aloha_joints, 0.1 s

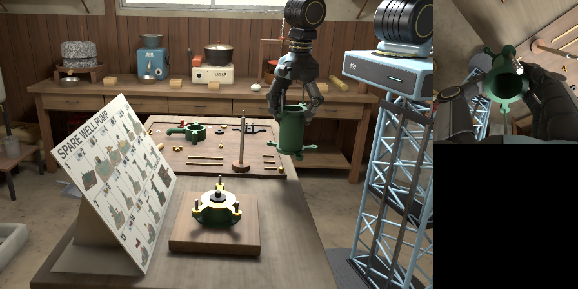R joints -15 20 -4 145 0 14 63, 425 62 1091, 1 -2 -100, 62 -79 2, 65, tips 0 -46 175, 30 27 178, 0 42 178, -30 31 179. Torso joints 709. Base. Camera 859 985 1392, -21 -90 -37, -98 21 2
[-0.253, 0.348, -0.072, 2.539, 0.000, 0.250, 1.093, 0.43, 0.000, -0.046, 0.175, 0.030, 0.027, 0.178, 0.000, 0.042, 0.178, -0.030, 0.031, 0.179, 0.709, 0.000, 0.000, 0.000]

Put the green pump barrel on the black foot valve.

[-0.321, 0.330, -0.012, 2.498, -0.082, 0.308, 1.444, 0.33, 0.000, -0.018, 0.169, 0.030, 0.012, 0.173, 0.000, 0.024, 0.174, -0.030, 0.012, 0.173, 0.709, 0.000, 0.000, 0.000]
